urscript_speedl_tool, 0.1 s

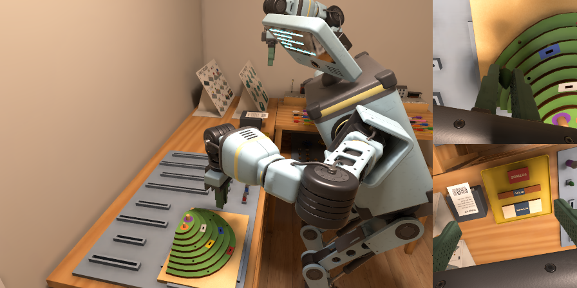R 230 240 1247, 0 100 0, -23 0 -97, 110. L 4 533 668, 0 100 1, -47 0 -88, 15. Base. Camera 635, -1 46 89, 100 2 0

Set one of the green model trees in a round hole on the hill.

speedl(in_tool([0.000, 0.000, 0.000, 0.00, 0.00, 0.00]), a=5) # right
rq_move(0) # right
speedl(in_tool([0.081, 0.209, -0.029, 0.00, 0.00, 0.00]), a=5) # left
rq_move(229) # left
set_base([0.000, 0.000, 0.00])
